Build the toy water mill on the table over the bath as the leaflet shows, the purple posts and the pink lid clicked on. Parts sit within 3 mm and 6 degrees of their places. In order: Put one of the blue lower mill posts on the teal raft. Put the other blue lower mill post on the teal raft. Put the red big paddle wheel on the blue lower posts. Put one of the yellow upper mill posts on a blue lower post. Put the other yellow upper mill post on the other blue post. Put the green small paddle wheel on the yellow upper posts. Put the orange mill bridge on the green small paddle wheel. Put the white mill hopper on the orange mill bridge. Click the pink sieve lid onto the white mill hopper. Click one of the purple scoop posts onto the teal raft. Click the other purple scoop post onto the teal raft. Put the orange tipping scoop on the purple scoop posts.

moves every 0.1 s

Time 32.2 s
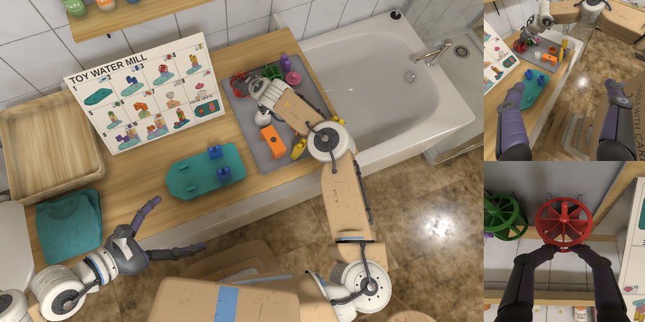C571 R502736402473571565407500462008t500488646i500512647e551666313 L466668271567552553570479432126t500575646i500426647e372653234

Rt500505500i500495500
Rt500505500i500495500
R500497498t500505500i500495500
R500489498t500505498i500491496
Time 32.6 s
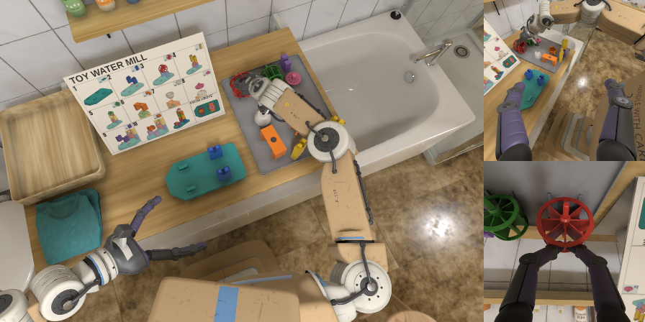C571 R502735402473571565407500462000t500492647i500508648e551666313 L466668271567552553570479432126t500575646i500426647e372653234

R500481496t500517490i500473483
R498474488t500528481i500459468
R496474477t500530478i500458465
R492473464t500530479i500457465
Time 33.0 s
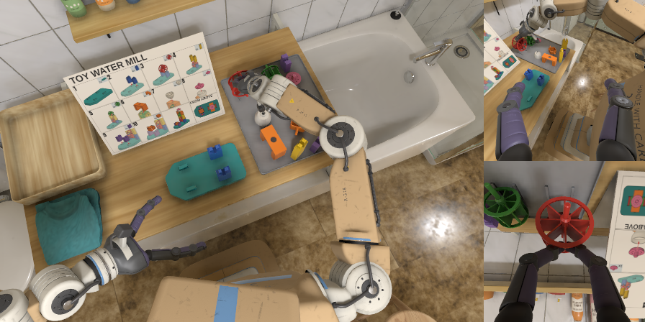C571 R501726396473571566407500462000t500495645i500506646e556659313 L466668271567552553570479432126t500575646i500426647e372653234

R489476454e515474496
R487478449t500529480
R487481449
R486481448
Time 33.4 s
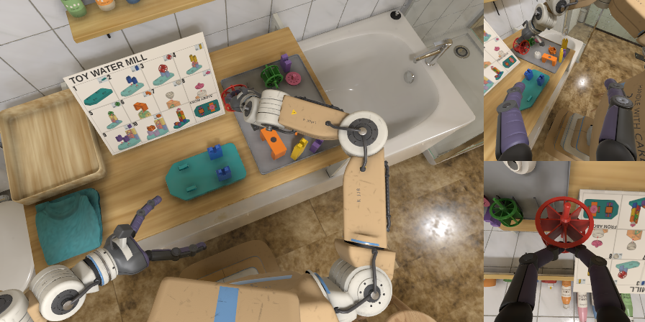C571 R495717376473570566407500462000t500495645i500506646e562649311 L466668271567552553570479432126t500575646i500426647e372653234

R486482446
R486483446e486482495
R486484447e481481494
R486485446e476480492
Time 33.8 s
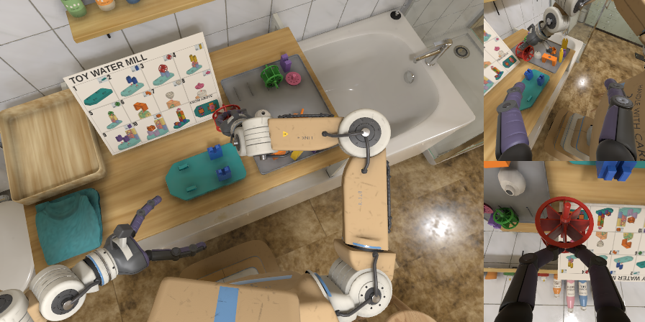C571 R489711354473570566408500462000t500495645i500506646e559642309 L466668271567552553570479432126t500575646i500426647e372653234

R486487446e471475488
R487491448e465472484
R488495453e463471480
R491505462e465480481
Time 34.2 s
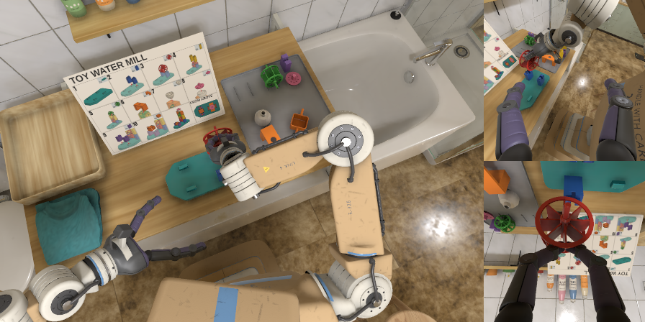C571 R483708334473570566408500462000t500495645i500506646e546630303 L466668271567552553570479432126t500575646i500426647e372653234

R494514472e469490485
R497523484e474503493
R499527493
R501524497
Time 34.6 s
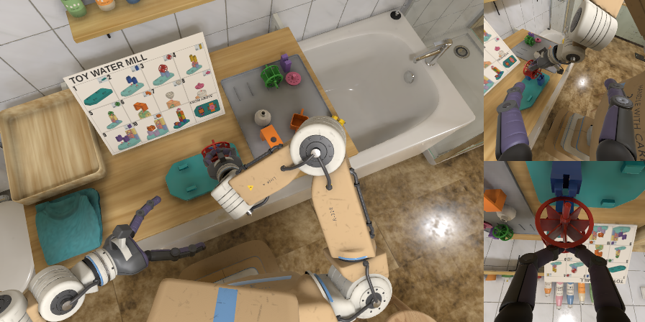C571 R482718329473571565407500462000t500495645i500506646e535630299 L466668271567552553570479432126t500575646i500426647e372653234

R502517498
hold
R501501499
hold
hold
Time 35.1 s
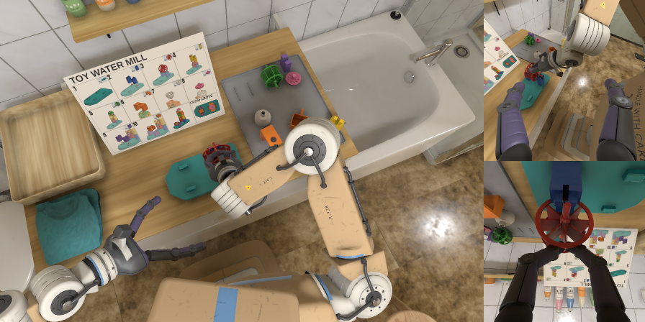C571 R482722329473571565407500462000t500495645i500506646e533633300 L466668271567552553570479432126t500575646i500426647e372653234

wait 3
R502498499
hold
hold
R501499499
hold
R501500499501498500500
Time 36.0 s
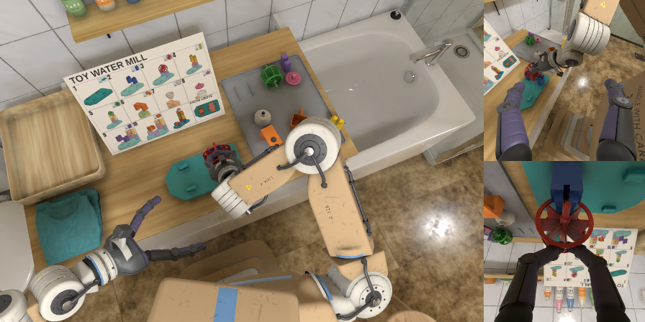C571 R482721329473571565407500462000t500495645i500506646e533633301 L466668271567552553570479432126t500575646i500426647e372653234

R501502499502495501500
R501503499502495501500
R502504499
R501504498
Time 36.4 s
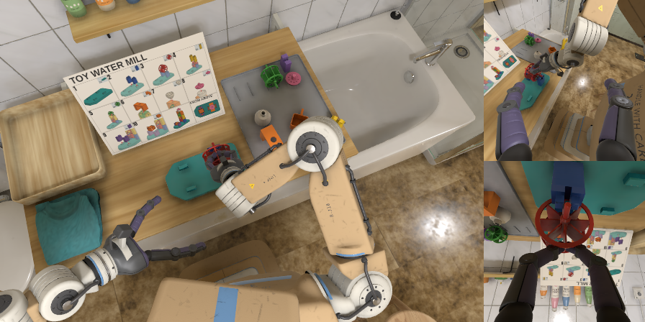C571 R482723329469569565410500457000t500495645i500506646e535635302 L466668271567552553570479432126t500575646i500426647e372653234

R501505498
R501505499
R501505499
R501504499
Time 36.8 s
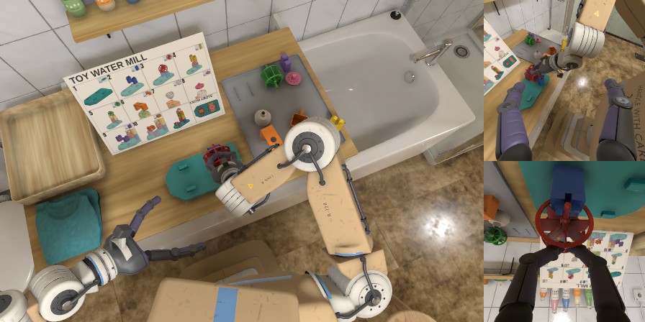C571 R482726329469569565410500457000t500495645i500506646e534637303 L466668271567552553570479432126t500575646i500426647e372653234

R501504499
R501505499
R501505499
R501504499
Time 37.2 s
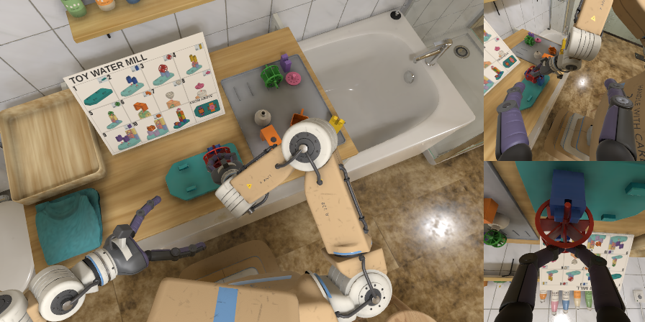C571 R482728329469569565410500457000t500495645i500506646e533639303 L466668271567552553570479432126t500575646i500426647e372653234

R501503499
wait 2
Rt500525484i500461471
Rt500511495i500481491
Rt500499500i500501500
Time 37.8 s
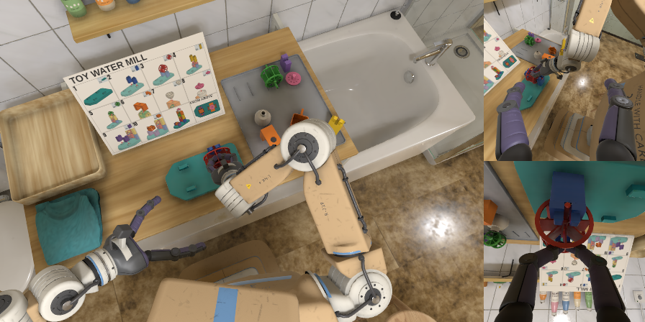C571 R482729329469569565410500457000t500494645i500507646e533640304 L466668271567552553570479432126t500575646i500426647e372653234

Rt500497500i500502500
Rt500496500i500504500
Rt500494500i500505500
Rt500494501i500505500
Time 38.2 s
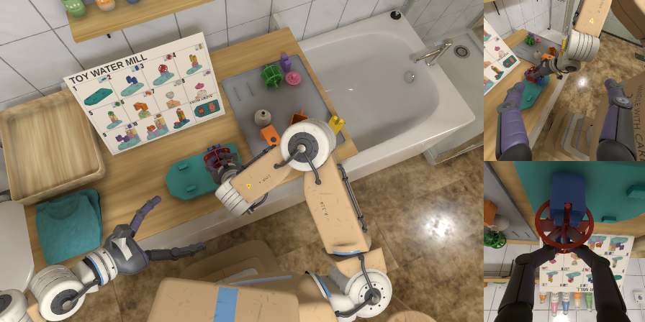C571 R482729329469569565410500457007t500488645i500512646e533640304 L466668271567552553570479432126t500575646i500426647e372653234

Rt500496501
R501498498
R503493495
R505486491
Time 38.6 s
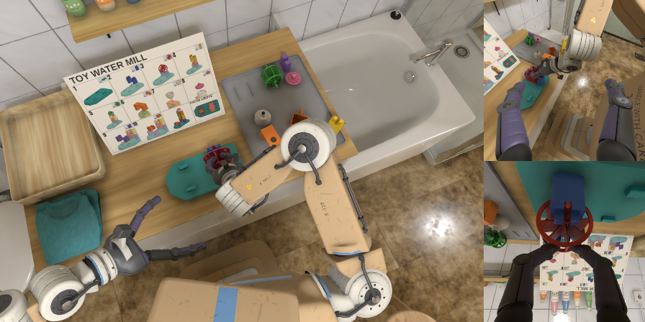C571 R483728328469569565410500457012t500485646i500514646e533639303 L466668271567552553570479432126t500575646i500426647e372653234

R508482488
R512481488500499500500t500496500i500504500
R521484493499497499500t500484500i500516500e524484500
R532490499498496499500t500479500i500521500e543490508
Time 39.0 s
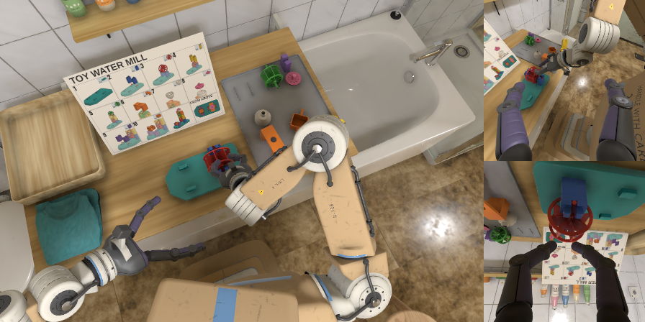C571 R489721324468570564411500454031t500475646i500523647e537632301 L466668271567552553570479432126t500575646i500426647e372653234

R543494505497494498500e568500514
R551496507496492498500e592510513
R555497508496491498500e607521503
R555498508496491498500e607531488
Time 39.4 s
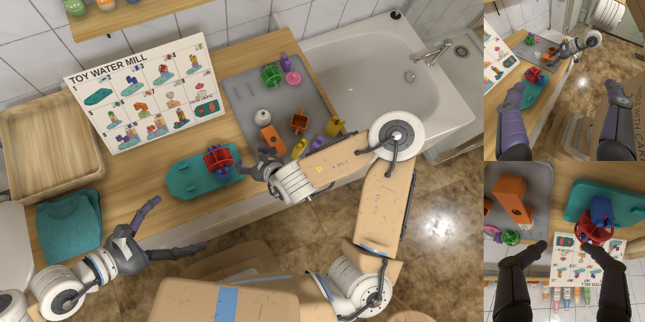C571 R510720327463574556417500445055t500464646i500536646e571635305 L466668271567552553570479432126t500575646i500426647e372653234

R554499509496491497500e602540474
R553499510497491497500e592547462
R553500510497491497500e573544455
R553500510497491497500
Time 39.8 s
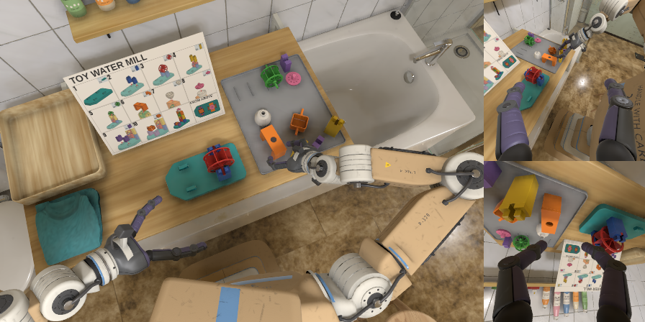C571 R532721331459578547425500434056t500464646i500536646e609653290 L466668271567552553570479432126t500575646i500426647e372653234

R551500510497492497500
R546502510497492497500
R539504509498493497500
R530506508499495498500
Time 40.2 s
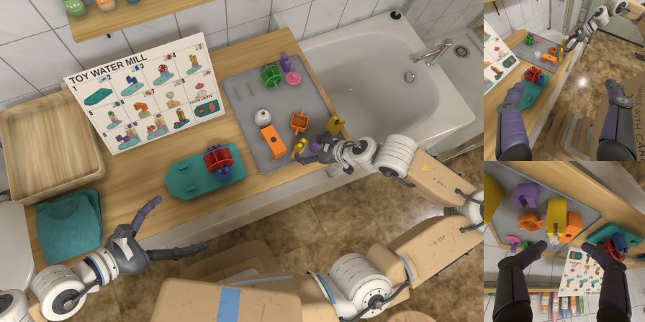C571 R550722335457581540432500426056t500464646i500536646e622664275 L466668271567552553570479432126t500575646i500426647e372653234

R518509506499497498500
R507510505
R500506502
R499502500
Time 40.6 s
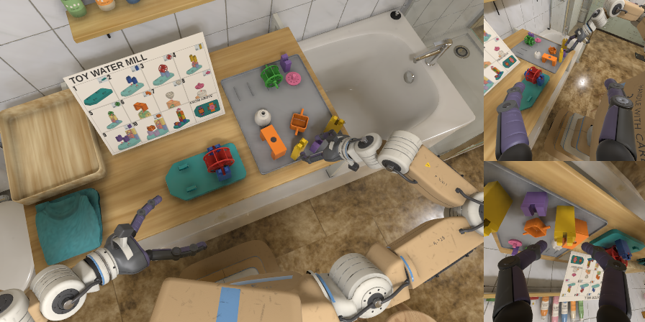C571 R553726337457582538434500425056t500464646i500536646e623666273 L466668271567552553570479432126t500575646i500426647e372653234

hold
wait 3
R499498499
R498497498
hold
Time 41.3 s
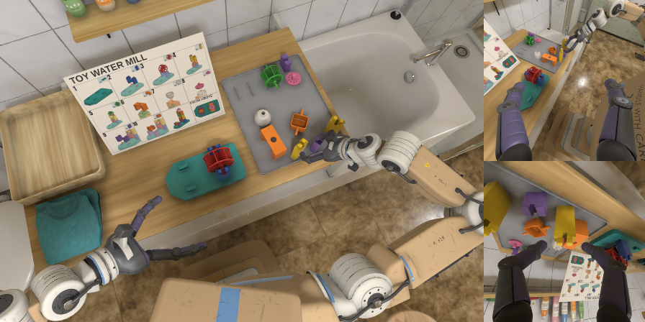C571 R553726337457582538434500425056t500464646i500536646e623666274 L466668271567552553570479432126t500575646i500426647e372653234

hold
hold
R495507502500499500500
R491517505
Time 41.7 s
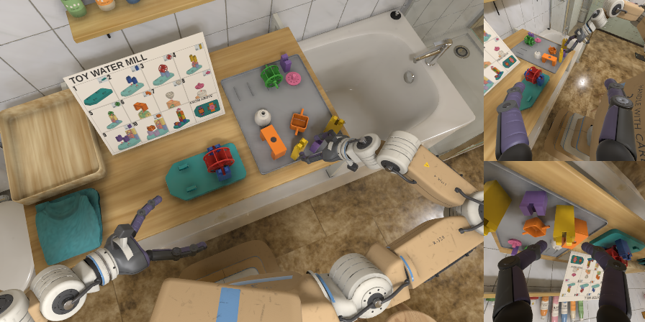C571 R552727337457582538434500425056t500464646i500536646e622665275 L466668271567552553570479432126t500575646i500426647e372653234

R489522507
R490522507t500501500i500499500
R493517504t500508499i500489499
R495511502t500501500i500499500
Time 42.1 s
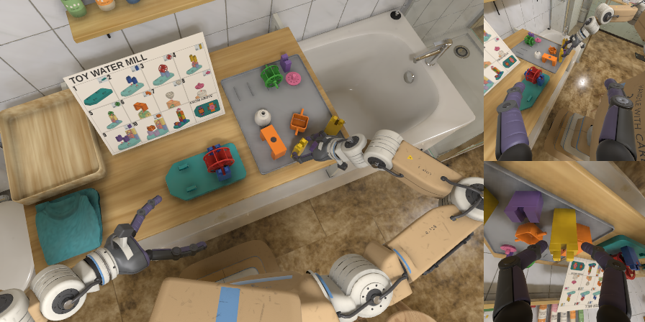C571 R549736341457582537434500425051t500466646i500534646e619664280 L466668271567552553570479432126t500575646i500426647e372653234

R497504500t500511498i500485497
Rt500498500i500503500
Ri500504501
Rt500505500i500494500
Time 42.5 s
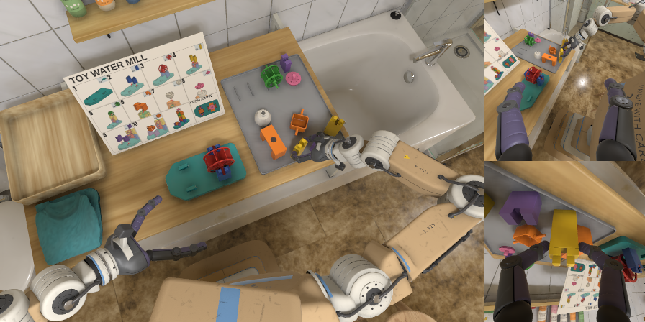C571 R548738341457582538434500425046t500468646i500531646e619664281 L466668271567552553570479432126t500575646i500426647e372653234

Rt500521495i500471491
Rt500532488i500455479
Rt500534484i500453474
R500497499t500535484i500453474
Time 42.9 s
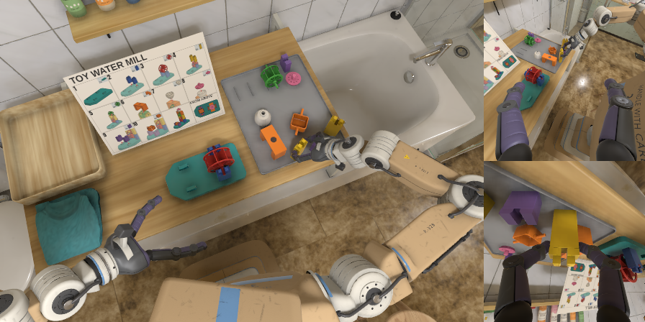C571 R548738341457582538434500425037t500473645i500526646e619664281 L466668271567552553570479432126t500575646i500426647e372653234

R500489499i500452473
R499479499
R498467498
R495459498500501500500
